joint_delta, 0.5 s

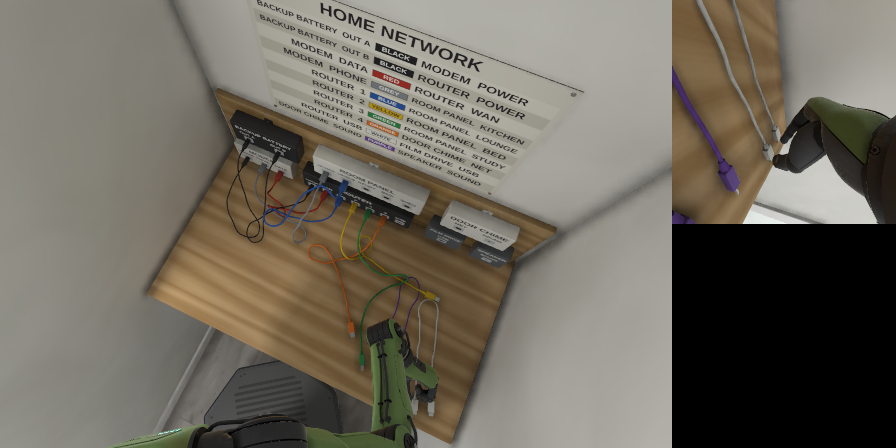R joints -18 29 72 -104 86, 68 -458 836, -70 20 -69, -28 -96 1, 11, tips 15 28 125, 15 65 126, 6 44 75, -10 40 66. Torso joints 904. Base. Camera 165 -274 2063, 31 -5 -95, -19 -98 -1

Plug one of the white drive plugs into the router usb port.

R493490476551515501t500500499i500500500m500500500r500501499
